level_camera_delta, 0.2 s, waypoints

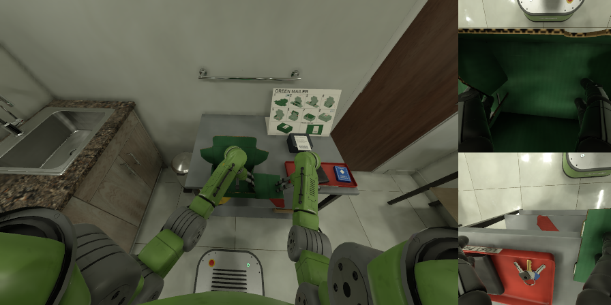R 359 757 348, 18 98 -1, -98 18 4, 126, tips 18 -100 128, 18 102 129, -18 101 129, -18 -103 128. L 52 751 378, 11 99 4, -99 11 5, 126, tips 19 79 144, 18 -77 145, -18 -78 145, -18 78 144. Base. Camera 1573, 0 79 61, 100 0 0

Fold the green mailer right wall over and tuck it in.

R511482481501503507500t500498499i500501499m500502499r500500501 L499509499500501496499t499495502i500500500m500501501r500500500 B500500500
